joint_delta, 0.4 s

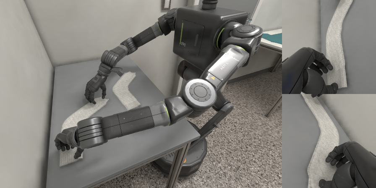R joints 58 26 -63 91 35 -68 33, 570 -68 213, 6 -5 -100, 92 39 3, 42, tips 15 18 125, 21 75 125, 4 75 125, -13 76 121, -28 78 110. L joints 73 22 -65 34 101 -52 -85, 712 197 219, 38 4 -92, -28 96 -8, 31, tips 15 -24 124, 21 -70 125, 4 -70 125, -12 -70 122, -27 -72 109. Torso joints 284. Base. Camera 600 556 707, -32 -72 -62, -91 41 0

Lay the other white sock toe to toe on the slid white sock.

R486499496490488518500499t501501499i500501500m500500500r500500500l500500500 L486486509474501511478500t500500500m500500500r500500500l500500500 B500500500
